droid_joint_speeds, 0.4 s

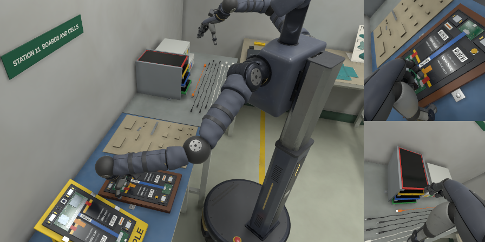R joints 109 27 -85 110 -106 93 -98, 504 -38 428, 0 0 -100, 100 0 0, 96, tips 15 -12 123, 21 106 124, 4 106 125, -13 107 122, -28 104 102. L joints -25 58 37 54 90 -88 -109, 227 686 50, -8 13 -99, -55 82 15, 43, tips 15 -7 120, 15 -87 121, 6 -43 74, -10 -40 66, -22 -39 60. Torso joints 738. Base. Camera -428 1020 957, 57 -55 -61, -67 -74 5

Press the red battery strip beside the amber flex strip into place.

[0.00, 0.00, 0.00, 0.00, 0.00, 0.00, 0.00, 0.00, 0.000, 0.000, 0.000, 0.000, 0.000, 0.000, 0.000, 0.000, 0.000, 0.000, 0.000, 0.000, 0.000, 0.000, 0.000, 0.06, -0.03, -0.06, -0.05, -0.02, 0.04, -0.05, 0.55, 0.000, 0.000, 0.000, 0.000, 0.000, 0.000, 0.000, 0.000, 0.000, 0.000, 0.000, 0.000, 0.000, 0.000, 0.000, 0.000, 0.000, 0.000, 0.000]
